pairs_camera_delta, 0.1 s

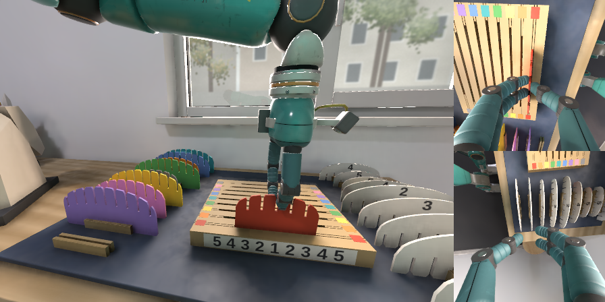R 359 -72 127, 1 96 27, 20 -27 94, 19, tips 0 -19 145, 12 18 147, -12 18 147. L 85 72 251, 0 96 28, -15 27 -95, 0, tips 0 8 145, 12 -7 147, -12 -7 146. Base. Head 12 12. Camera 220, 0 -98 -21

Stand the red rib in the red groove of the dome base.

R: position x=+0 y=+0 z=+0 grip=+1 thumb thumb_x=+0 thumb_y=+0 thumb_z=+1 index index_x=+0 index_y=+0 index_z=+0 middle middle_x=+0 middle_y=+0 middle_z=+0 | L: position x=-2 y=+5 z=+1 rotation rx=+0.0 ry=+0.2 rz=-1.0 grip=+1 thumb thumb_x=+0 thumb_y=-8 thumb_z=-3 index index_x=+0 index_y=+5 index_z=-2 middle middle_x=+0 middle_y=+6 middle_z=-3
